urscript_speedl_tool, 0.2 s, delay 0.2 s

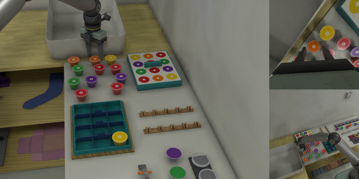R -169 783 1301, 0 100 -1, 82 0 -58, 56. Camera 843, 1 60 80, 100 -1 0

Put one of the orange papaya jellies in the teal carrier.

speedl(in_tool([-0.001, 0.002, 0.040, 0.00, 0.00, 0.00]), a=5)
rq_move(125)
